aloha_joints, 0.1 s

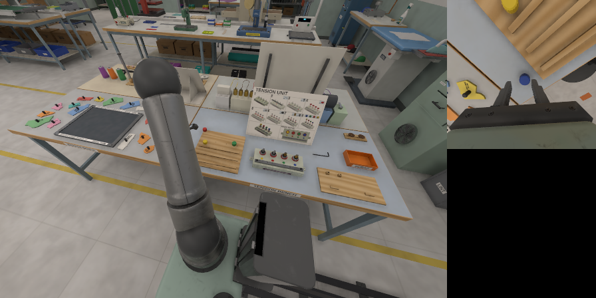R joints 57 35 -1 112 7 30 63, 309 -407 61, 7 -1 -100, -80 59 -7, 42. Torso joints 509. Base. Camera -48 76 737, 16 -62 -77, -97 -25 0
[1.002, 0.619, -0.010, 1.955, 0.118, 0.521, 1.094, 0.38, 0.509, 0.000, 0.000, 0.000]

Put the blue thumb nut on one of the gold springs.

[0.956, 0.629, -0.034, 1.944, 0.062, 0.563, 1.082, 0.38, 0.509, 0.000, 0.000, 0.000]
